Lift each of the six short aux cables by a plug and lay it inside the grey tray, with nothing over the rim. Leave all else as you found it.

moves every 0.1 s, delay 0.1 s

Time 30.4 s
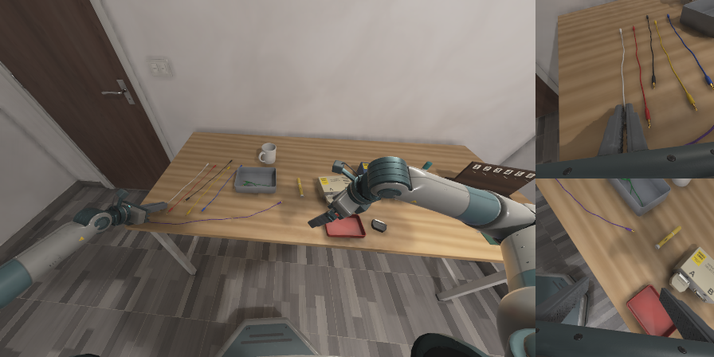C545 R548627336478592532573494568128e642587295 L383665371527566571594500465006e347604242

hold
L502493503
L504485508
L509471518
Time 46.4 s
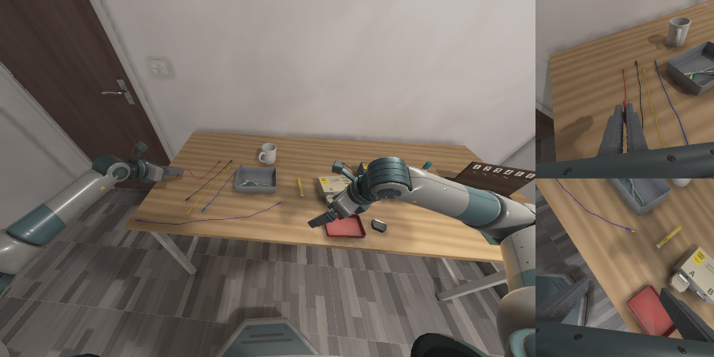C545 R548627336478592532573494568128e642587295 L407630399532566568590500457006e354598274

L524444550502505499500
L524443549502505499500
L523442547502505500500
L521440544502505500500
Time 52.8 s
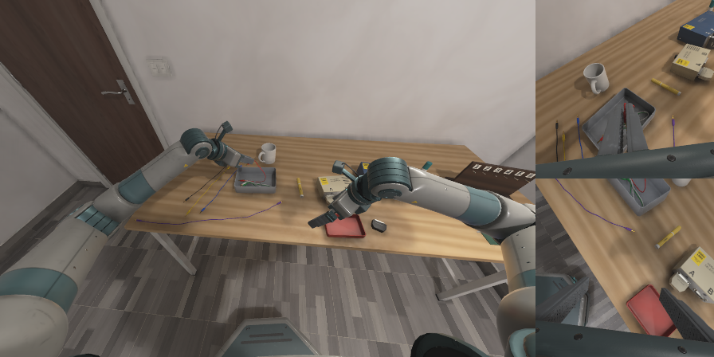C545 R548627336478592532573494568128e642587294 L481623392549568554574500433006e384604305

L478564503499500501500
L482564514
L489560527
L495555536500500501500
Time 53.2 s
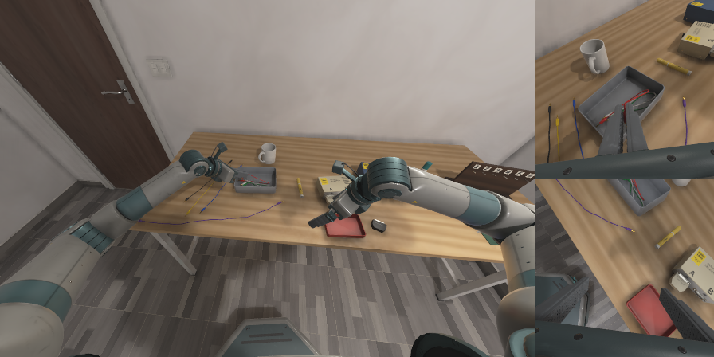C545 R548627336478592532573494568128e642587295 L475643395549569553574499433006e383611299

L501547539
L505541535
L507530526
L507521517
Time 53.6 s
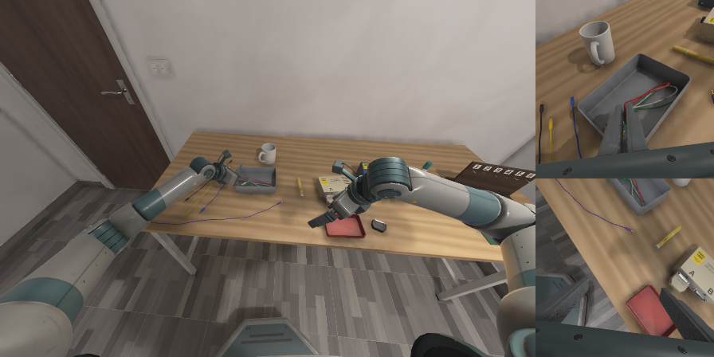C545 R548627336478592532573494568128e642587294 L475657406549570553574500432006e391614302

hold
L502505503500499500519
hold
hold
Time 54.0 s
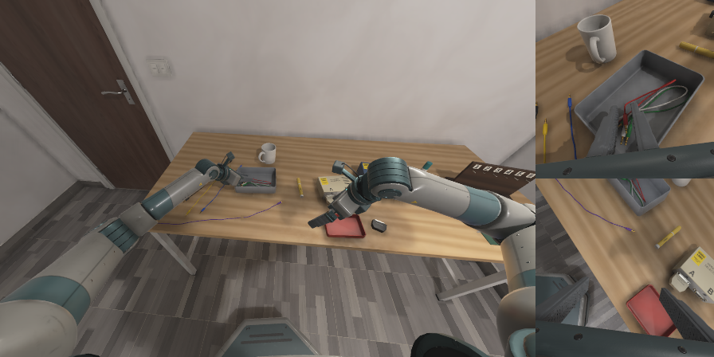C545 R548627336478592532573494568128e642587294 L476660408548570553574500433025e393615304

hold
hold
hold
L500498499
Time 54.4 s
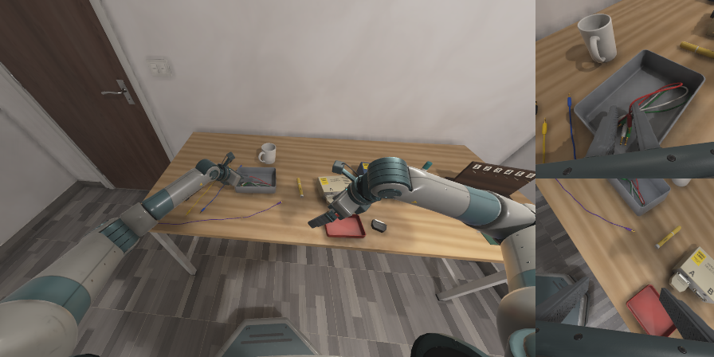C545 R548627336478592532573494568128e642587294 L476660408548570553574500433025e394615304

hold
hold
hold
hold
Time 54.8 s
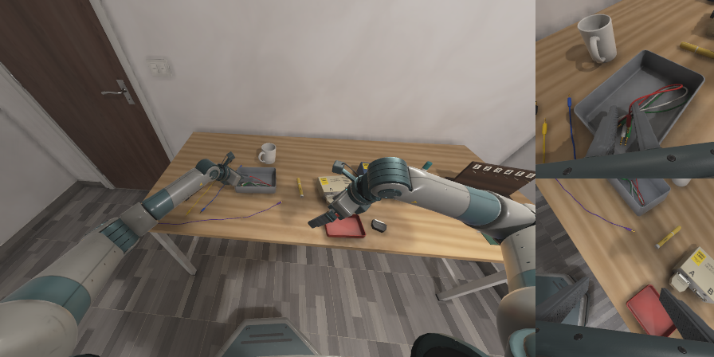C545 R548627336478592532573494568128e642587294 L477660408548570553574500433025e394615304

hold
hold
hold
hold
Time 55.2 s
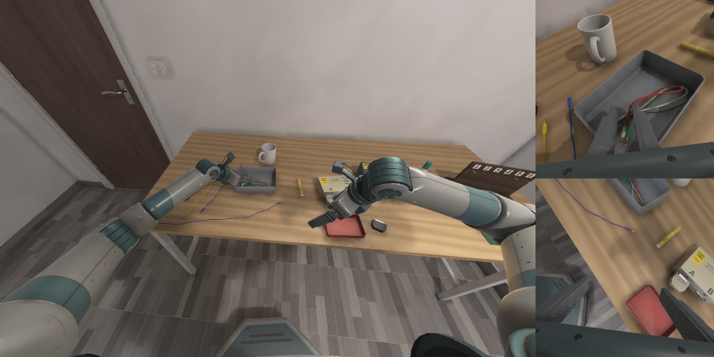C545 R548627336478592532573494568128e642587294 L477660408548570553574500433025e394615304

L498491497
L495482494
L490468490
L485460487
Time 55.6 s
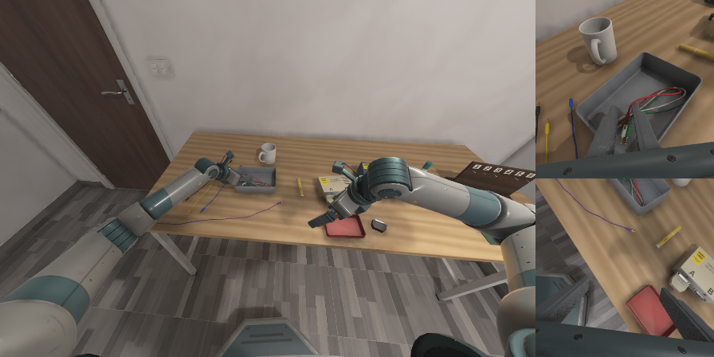C545 R548627336478592532573494568128e642587294 L476656407548570553574500433025e392613303

L476462483
L466469479501499500500
L453481475501498499500
L442490471501497499500
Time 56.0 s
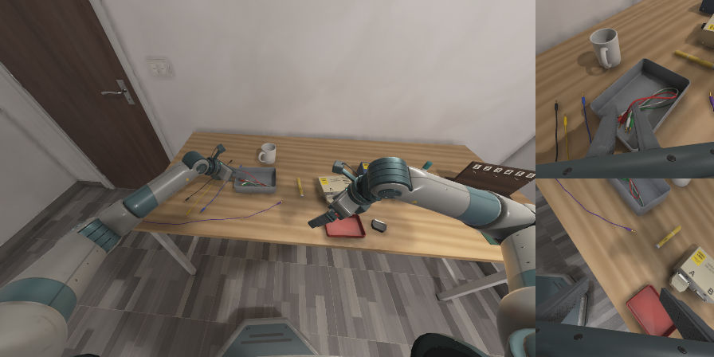C545 R548627336478592532573494568128e642587294 L466646402547569554575500434025e381610299

L435496469501496499500
L431498467501495499500
L430499467501495499500
L430499467501496499500
